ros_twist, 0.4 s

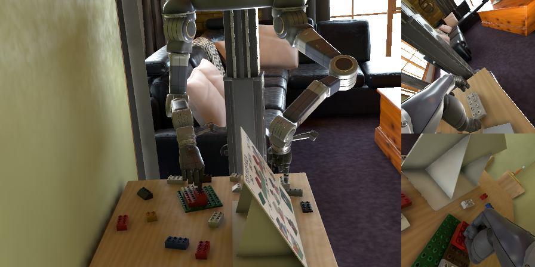R 501 -80 59, 1 0 -100, 91 42 1, 0, tips 21 44 80, 16 53 126, 6 44 75, -10 40 66, -23 38 60. L 350 194 46, -1 -1 -100, 99 16 -1, 76, tips 15 -1 124, 24 -92 125, 7 -92 125, -10 -40 66, -22 -39 60. Base. Camera 2009 310 777, -92 -22 -32, -21 97 -8

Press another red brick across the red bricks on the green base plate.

right_twist: {linear: {x: -0.002, y: -0.005, z: 0.036}, angular: {x: 0.00, y: 0.00, z: 0.00}}
right_gripper: {position: 0.000}
right_thumb: {thumb_x: 0.000, thumb_y: 0.000, thumb_z: 0.000}
right_index: {index_x: 0.004, index_y: -0.019, index_z: -0.002}
right_middle: {middle_x: 0.000, middle_y: 0.000, middle_z: 0.000}
right_ring: {ring_x: 0.000, ring_y: 0.000, ring_z: 0.000}
right_little: {little_x: 0.000, little_y: 0.000, little_z: 0.000}
left_twist: {linear: {x: 0.000, y: 0.000, z: 0.000}, angular: {x: 0.00, y: 0.00, z: 0.00}}
left_gripper: {position: 0.076}
left_thumb: {thumb_x: 0.000, thumb_y: 0.000, thumb_z: 0.000}
left_index: {index_x: 0.000, index_y: 0.000, index_z: 0.000}
left_middle: {middle_x: 0.000, middle_y: 0.000, middle_z: 0.000}
left_ring: {ring_x: 0.000, ring_y: 0.000, ring_z: 0.000}
left_little: {little_x: 0.000, little_y: 0.000, little_z: 0.000}
cmd_vel: {linear: {x: 0.000, y: 0.000}, angular: {z: 0.000}}
